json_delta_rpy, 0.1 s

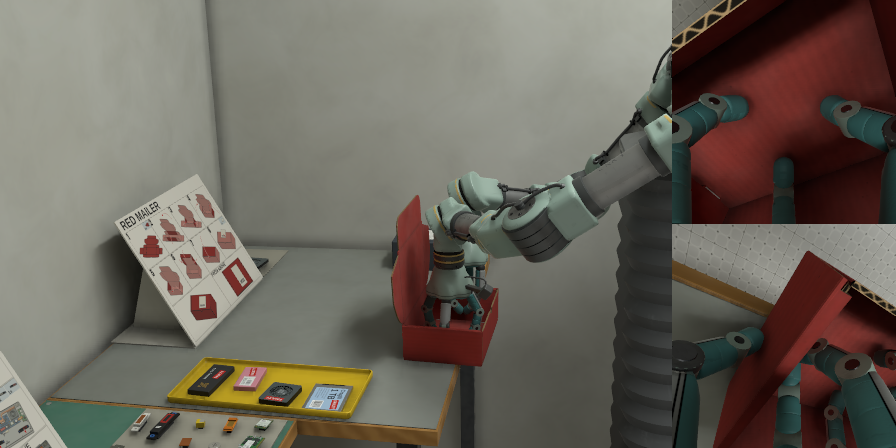R 493 -126 818, 4 11 -99, 7 99 11, 17, tips 0 -26 147, 7 9 148, -7 9 149. L 510 -6 800, 0 -1 -100, 7 100 -1, 61, tips 0 39 147, 33 -19 147, -33 -19 147. Base. Camera 335 1650 1520, 22 -93 -28, -97 -22 -5

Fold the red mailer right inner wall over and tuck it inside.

{"right": {"grip": 0.23, "thumb": {"thumb_x": 0.0, "thumb_y": 7.6, "thumb_z": -6.7}, "index": {"index_x": -7.3, "index_y": -4.3, "index_z": -11.8}, "middle": {"middle_x": 7.0, "middle_y": -4.2, "middle_z": -12.0}}, "left": {"grip": 0.49}}
